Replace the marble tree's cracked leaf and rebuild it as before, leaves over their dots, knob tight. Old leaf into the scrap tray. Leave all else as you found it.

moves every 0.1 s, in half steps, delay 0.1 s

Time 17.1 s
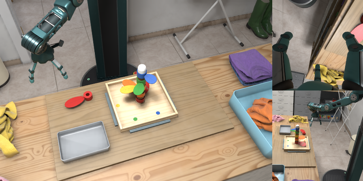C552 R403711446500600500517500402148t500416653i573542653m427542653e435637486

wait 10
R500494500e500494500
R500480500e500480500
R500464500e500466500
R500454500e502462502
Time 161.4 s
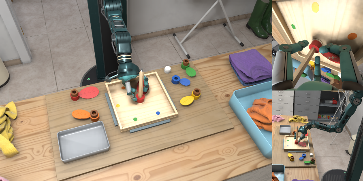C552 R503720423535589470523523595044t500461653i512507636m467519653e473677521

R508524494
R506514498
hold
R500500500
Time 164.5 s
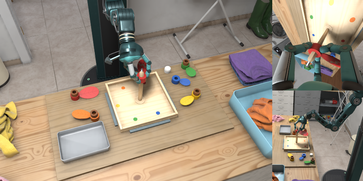C552 R505688421534590471523522595031t500473652i513508637m475514654e476672510

R502468498504500504500
R502466498
R500458500502500502500
R500452500
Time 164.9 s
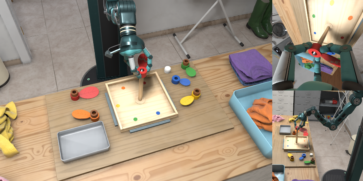C552 R505680421532591472522521595031t500473652i514508637m475514654e478669506

R496450496
R490452490500502500500
R473454473498506500500
R455458455498512500500
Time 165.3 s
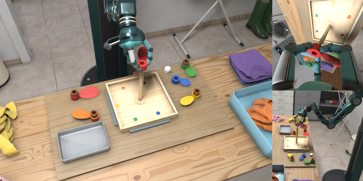C552 R504669420531591472523521595031t500473652i514508637m475514654e479665500

R442462436496516500500
R432466426494516500500
R427470422494516502500
R425472421494518502500
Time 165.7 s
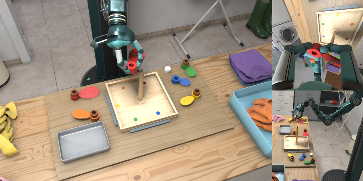C552 R493661407528590467532523592031t500473652i514508637m475514654e475658490

R427476422494516502500
R427478422494516502500
R427482422494514502500
R427484420494514502500
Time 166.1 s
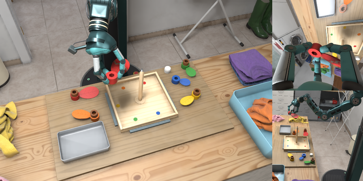C552 R476655389523589461543527586031t500473652i514508637m475514654e469648480

R427488420494514502500
R425492419492514502500
R428498426492512502500
R438504432494510502500
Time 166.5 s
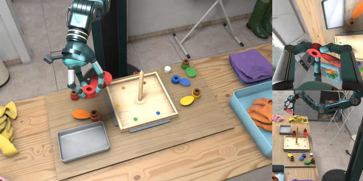C552 R460653372518588456551530580031t500473652i514508637m475514654e462635472

R456514451496506502500
R475520471496504502500
R490514488
R500504498
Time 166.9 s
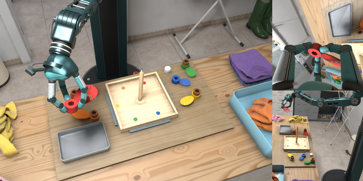C552 R449655361515587452555533577031t500473652i514508637m475514654e458621467

hold
hold
hold
hold
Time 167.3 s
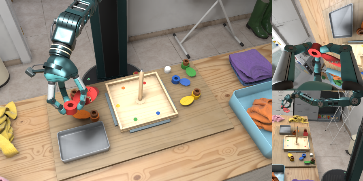C552 R449656361514586452555534576031t500473652i514508637m475514654e458621467

R500504500
R500510500e500508500
R500518500e500518500
R500526500e500528500
R500536500e500536500
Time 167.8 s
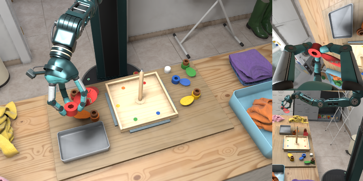C552 R449658361514586452555534577031t500473652i514508637m475514654e458623467

R500544500e500542500
R500552500e500546500
R502550500e500546500
R502546500e500544500
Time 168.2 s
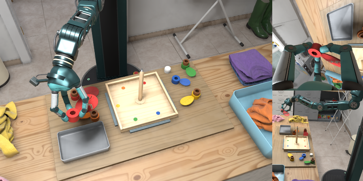C552 R449668360514586452555534577031t500473652i514508637m475514654e458632467

R500540500e500542500
R500542500e500542500
R500542500e500542500
R500540500e500542500
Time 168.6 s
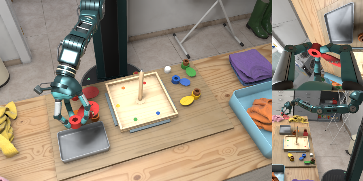C552 R449678360514586452555534577031t500473652i514508637m475514654e458642467

R500540500e500542500
R500542500e500542500
R500542500e500542500
R500544500e500544500
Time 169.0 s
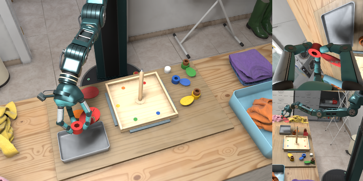C552 R449687360514586452555534577031t500473652i514508637m475514654e458651467

R500544500e500544500
R500542500e500544500
R500542500e500546500
R500544502e500546500
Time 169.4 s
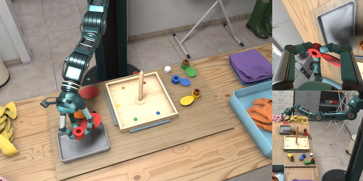C552 R449697360514586452555534577031t500473652i514508637m475514654e458660467

R500542502e500542500
R500538500e500538500
R500538500e500540500
R500540500e500542500
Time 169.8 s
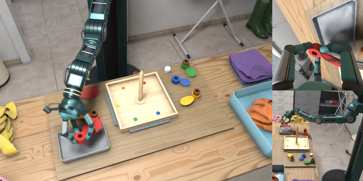C552 R449706361514586452555534577031t500473652i514508637m475514654e458670467

R500540500e500542500
R500534500e500540500
R500522500e500532498
R500512500
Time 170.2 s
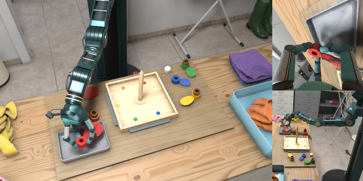C552 R449714360514586452555534577031t500473652i514508637m475514654e458679467

hold
hold
hold
hold
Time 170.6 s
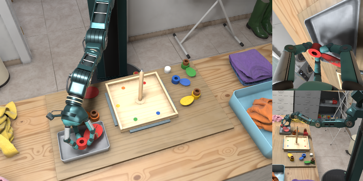C552 R449716360514586452555534577031t500473652i514508637m475514654e458681467

R500520500500498496500
R500536500500498494500
R498544500502498494500
R498542500500498494500
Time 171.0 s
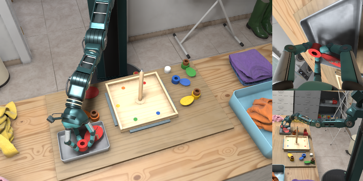C552 R449721360517586452555532577031t500473652i514508637m475514654e457681467

R498534502500498496500
R500524502
R500510500
R500504500
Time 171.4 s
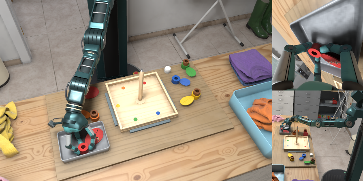C552 R449727361520586453555530578031t500473652i514508637m475514654e456681467

hold
hold
Rt500493500i499500500m495503500
Rt500495499m496503500
Rm496502500
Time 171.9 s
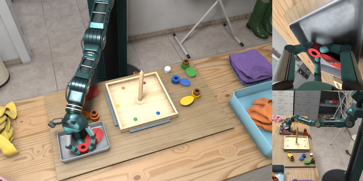C552 R449727361520586453555530578032t500472652i514508637m474515654e456680467

Rt500493500m496502499
Rt500492501i501500500m496502499
Rt500494501
Rm497502499
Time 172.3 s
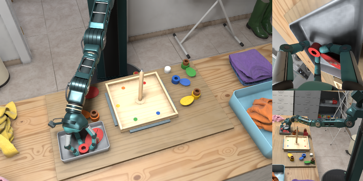C552 R449727361520586453555530578041t500463652i513508637m469518653e456680467

hold
hold
R498482502
R496462506
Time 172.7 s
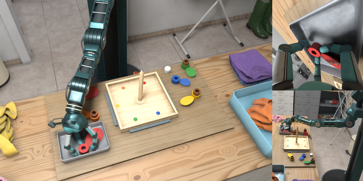C552 R449727361520586453555530578045t500461653i514508637m467519652e456680467

R496448506
R498446508500502500500
R495452524500508500500
R490466550502514498500
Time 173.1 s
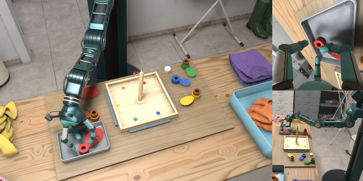C552 R448716362519586452556531577046t500461653i514508637m466519652e456682468

R484476574502520498500
R479482589502524498500
R477488601504526498500
R477492603504528498500
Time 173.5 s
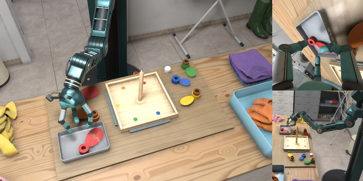C552 R444711379513586450568529568046t500461653i514508637m466519652e457698475

R477496605504530498500
R477500605504532498500
R477502603504532498500
R477506603504532496500
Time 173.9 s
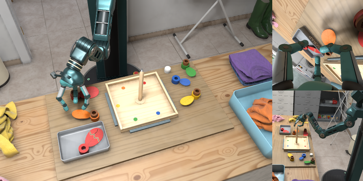C552 R439710402502586450582527551046t500461653i514508637m466519652e458711484

R477510601504532496500
R477516597504530498500
R482522575504524498500
R488526548504516498500
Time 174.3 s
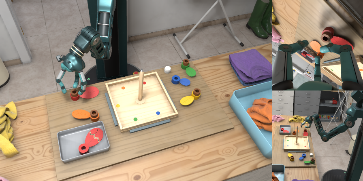C552 R434712423493587451592525532046t500461653i514508637m466519652e459720493

R493518524504508500500
R498508508
hold
hold
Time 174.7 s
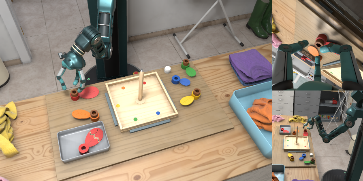C552 R433715428491588453593524527046t500461653i514508637m466519652e459724497

hold
R500508502
R500518504
R500526504
R500532504
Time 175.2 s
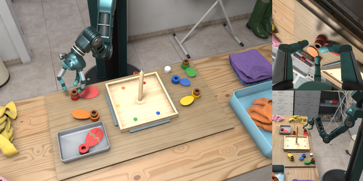C552 R433717428491588453593524527046t500461653i514508637m466519652e460725498

R500540504
R500544502
R500534496
R500522492
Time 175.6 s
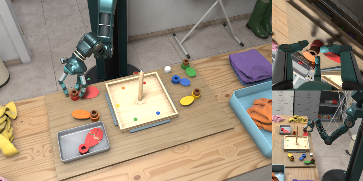C552 R432725429491588453593524527046t500461653i514508637m466519652e460729504

R500510494
hold
R500500500
hold
Rt500507500m504498500
Rt500506501m503498501
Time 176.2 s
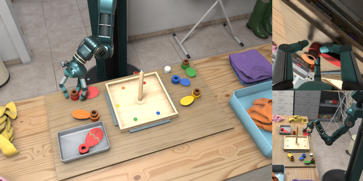C552 R432728428491588453593524527046t500461653i514508637m466519652e461729505

Rt500506500m503498501
Rt500507500m503498501
Rt500507500m504498501
Rm504498500
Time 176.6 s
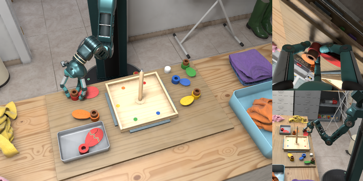C552 R432728428491588453593524527038t500469653i514508637m470517653e461729505

Rm505497500
Rm505497499
Rt500502499m505497499
Rt500503498m506497499
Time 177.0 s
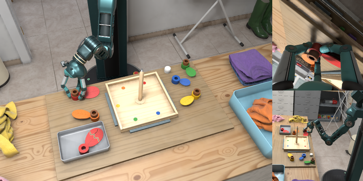C552 R432728428491588453593524527032t500473653i514508637m474515654e461729505

Rt500504497
Rt500505497
hold
Rt500506499i499499500m504498499
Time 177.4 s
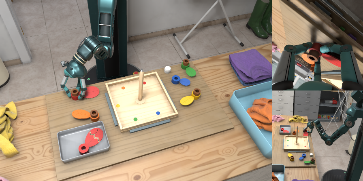C552 R432728428491588453593524527031t500474652i514508637m475515654e461729505

R500496500
R500486500e500488500
R500476500e500476500
R500466500e502466502
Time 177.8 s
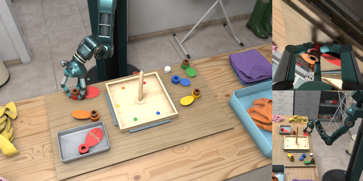C552 R432727428491588453593524527031t500475652i515509638m474515654e460728505

R500458500e500460500
R500450500e500456496
R500450500e500456496
R500454500e500456498
